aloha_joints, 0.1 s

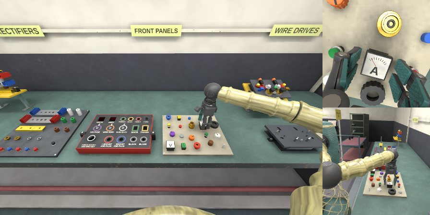R joints 87 72 90 115 -92 -88 -35, 630 -404 858, 0 0 -100, 98 -21 0, 64. Torso joints 564. Base. Head -12 38. Camera 123 -19 1428, 77 -16 -61, -21 -98 0
[1.527, 1.257, 1.563, 2.012, -1.601, -1.542, -0.604, 0.57, 0.564, 0.000, 0.000, 0.000, -0.209, 0.668]

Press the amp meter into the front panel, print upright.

[1.526, 1.257, 1.559, 2.012, -1.604, -1.535, -0.605, 0.57, 0.564, 0.000, 0.000, 0.000, -0.208, 0.668]
